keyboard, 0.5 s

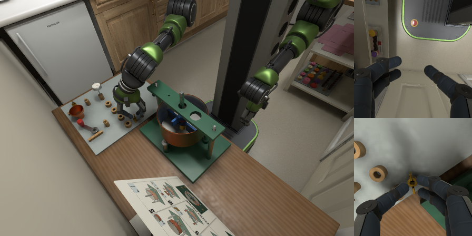R -193 586 463, 0 100 0, 98 0 18, 12, tips 0 -15 145, 12 14 146, -12 14 146. L 295 702 518, 0 100 0, 72 0 69, 36, tips 0 27 146, 12 -26 147, -12 -26 147. Base. Camera 1429, -3 80 60, 100 4 0

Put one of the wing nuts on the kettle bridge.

R> f1 z2
